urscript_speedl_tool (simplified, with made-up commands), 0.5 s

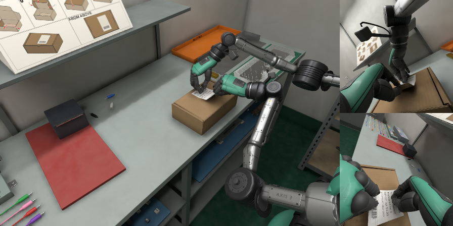R 109 581 780, 1 99 -12, -98 -1 -20, 0, tips 15 44 123, 21 51 125, 4 48 123, -12 50 121, -27 53 109. L 163 559 736, -52 77 37, 69 64 -35, 0, tips 15 -37 124, 17 -49 125, 6 -45 63, -10 -43 56, -22 -41 51. Base. Camera 1470, -2 67 74, 100 3 0

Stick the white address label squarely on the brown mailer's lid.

right: speedl(in_tool([0.000, 0.000, 0.000, 0.00, 0.00, 0.00]), a=5)
right: rq_move(255)
right: set_thumb([-0.001, -0.005, 0.003])
right: set_index([0.000, 0.003, 0.002])
right: set_middle([0.000, 0.000, 0.000])
right: set_ring([0.000, 0.000, 0.000])
right: set_little([0.000, 0.000, 0.000])
left: speedl(in_tool([-0.004, 0.007, -0.010, 0.00, 0.00, 0.00]), a=5)
left: rq_move(220)
left: set_thumb([0.000, 0.028, 0.001])
left: set_index([-0.003, -0.025, 0.003])
left: set_middle([0.000, 0.002, 0.012])
left: set_ring([0.001, 0.000, 0.010])
left: set_little([-0.001, 0.000, 0.008])
set_base([0.000, 0.000, 0.000])
